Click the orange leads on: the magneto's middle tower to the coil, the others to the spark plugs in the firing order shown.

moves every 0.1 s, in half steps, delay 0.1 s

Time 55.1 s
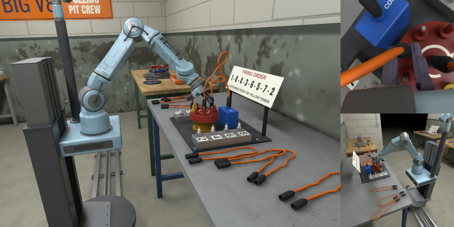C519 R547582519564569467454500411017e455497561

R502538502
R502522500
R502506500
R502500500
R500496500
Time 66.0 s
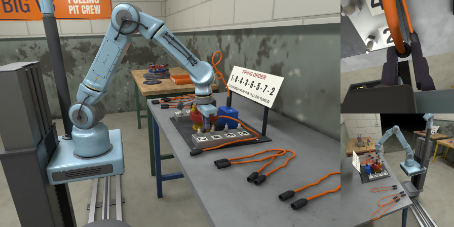C519 R533587465522598502517498401018e458487469

R551474562510502450500
R552474564510502450500
R551480558510502450500
R549488550510502452500
R542504533507502460500
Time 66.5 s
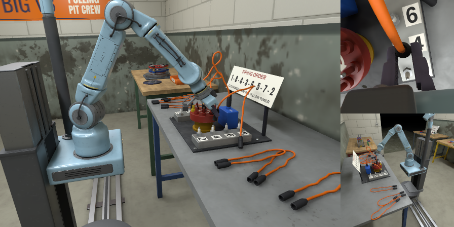C519 R545582480560580508514500401018e455485471

R531520515505502473500
R517518503504500485500
R506506499
hold
hold
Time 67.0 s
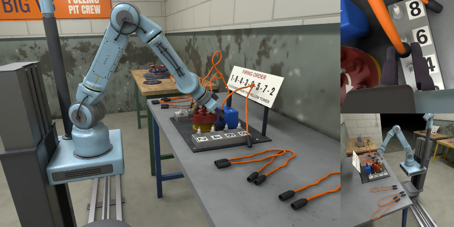C519 R549585482570571509513500401018e459488468

hold
R500500500
hold
R506500501
R515500504500500498500
R521502504
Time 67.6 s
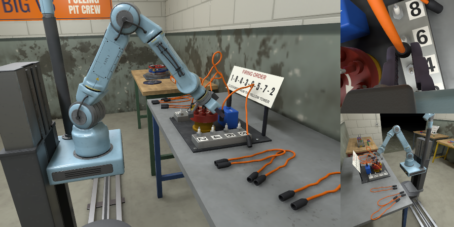C519 R551585482570571509513500401018e460488468

R523504504
R519508503
R514512502500500498500
R508516501
R502518500
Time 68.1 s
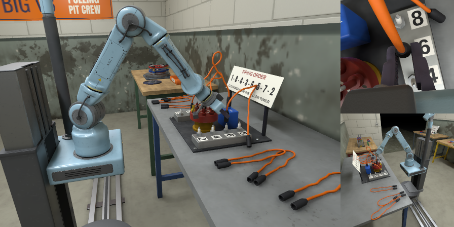C519 R556588483571570509513500401018e465491469

R500516500
R500514500
R500516500
R498518500
R500522500
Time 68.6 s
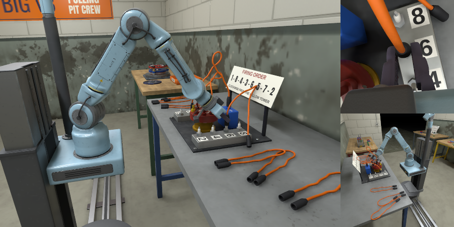C519 R555592483571570509513500401018e468493468

R500526500
R500528500
R500534500
R502540500
R502540500
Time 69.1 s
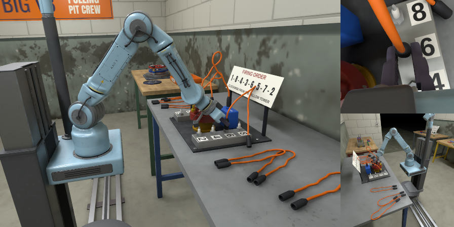C519 R555595483573568509513499401018e471495468

R502530500
R502512500
R500502500
R502498500
hold
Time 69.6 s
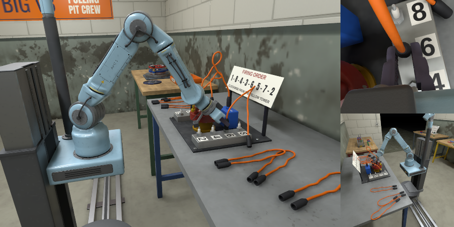C519 R555595483572569509513499401018e470495468

R502496500
hold
hold
R500500500500500500500
hold
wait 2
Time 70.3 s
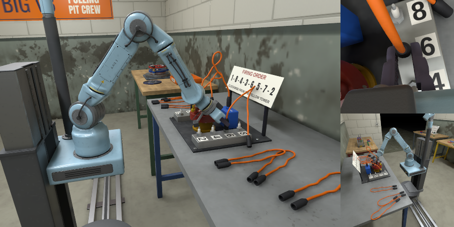C519 R555595483571570509513500401018e470495468

R500500500500500500510
R500500500500500502507
R500500502
hold
hold
